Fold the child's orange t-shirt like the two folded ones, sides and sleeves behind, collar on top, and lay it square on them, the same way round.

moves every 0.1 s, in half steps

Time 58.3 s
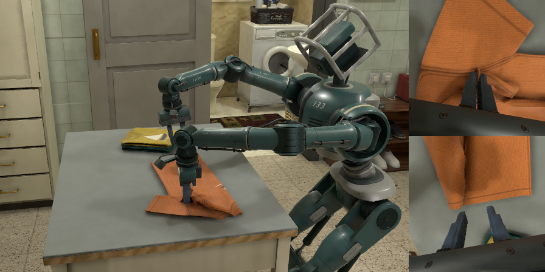C522 R478660640513599504406514469034e529601685 L488679562499600500489500599004e558615535

L498480500
L498472498
L500468498
L500466498
L500464498
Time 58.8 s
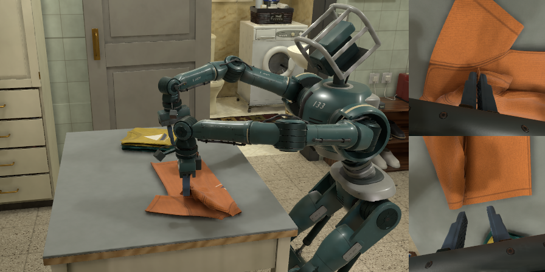C522 R478660640513599504406514469034e529601685 L488671562499600501489499599004e559612535

L500462498
L502456498
L504452500
L506450500
L508448500
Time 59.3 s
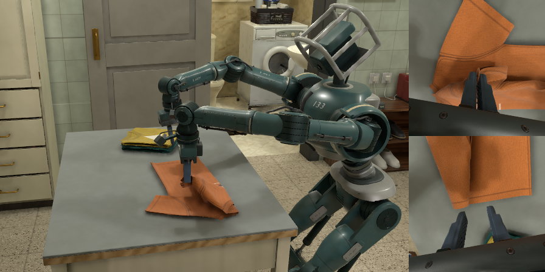C522 R478660640513599504406514469034e529601685 L489659562499600501489499599004e560607535

L510450501
L510452501
L510456501
L512460501500496498500
L516464503500492498500
